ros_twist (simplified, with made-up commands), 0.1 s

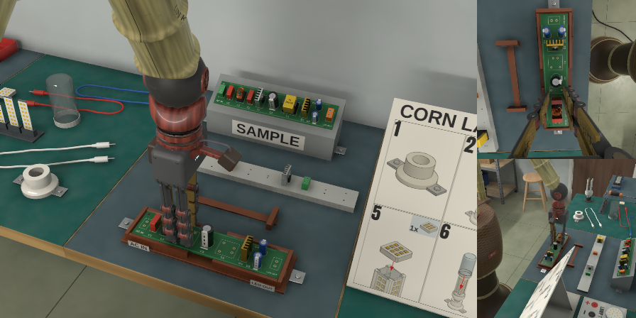R 503 202 906, 0 0 -100, -97 -23 0, 33. Camera 54 -182 1520, 66 41 -63, 55 -84 2

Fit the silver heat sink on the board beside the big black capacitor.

twist: {linear: {x: 0.000, y: 0.000, z: 0.000}, angular: {x: 0.00, y: 0.00, z: 0.00}}
gripper: {position: 0.038}
